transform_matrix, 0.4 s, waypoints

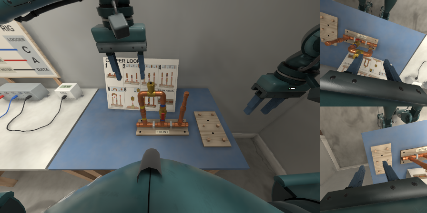R 327 -348 235, -1 2 -100, 2 100 2, 52. L 406 63 337, 1 -1 -100, 0 100 -1, 60. Base. Head -4 46. Camera 110 -5 502, 69 -5 -72, -7 -100 0
right matrix: -1.000 0.016 -0.014 0.327 0.016 1.000 0.022 -0.348 0.014 0.022 -1.000 0.235; gripper: 0.052
left matrix: -1.000 -0.002 0.012 0.406 -0.002 1.000 -0.006 0.063 -0.012 -0.006 -1.000 0.337; gripper: 0.060
base: 0.000 0.000 0.000
head: -0.069 0.803

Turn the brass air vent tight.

right matrix: -1.000 0.016 -0.013 0.327 0.016 1.000 0.022 -0.348 0.014 0.022 -1.000 0.235
left matrix: -1.000 -0.003 0.006 0.358 -0.003 1.000 0.003 0.167 -0.006 0.003 -1.000 0.333
head: -0.070 0.803
